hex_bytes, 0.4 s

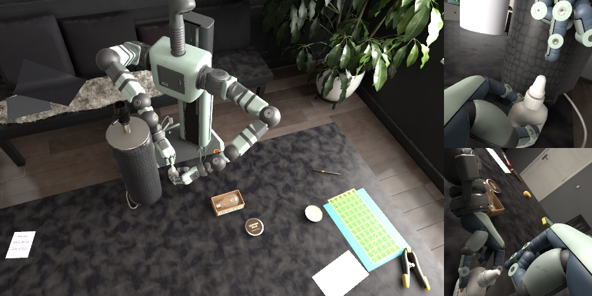R -138 1067 697, 13 98 -12, 56 -17 -81, 0, tips 18 37 67, 14 40 105, 5 37 63, -8 34 56. L -133 1155 691, -80 47 37, 42 0 91, 22, tips 13 -22 104, 20 -55 105, 6 -56 105, -8 -37 47. Camera 1200, 5 81 59, 100 -7 0

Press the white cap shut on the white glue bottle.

7F580584B64689F80AFFF800800800800800800800800800800800800800800800800800800EA1800800800800800800800800800800800800
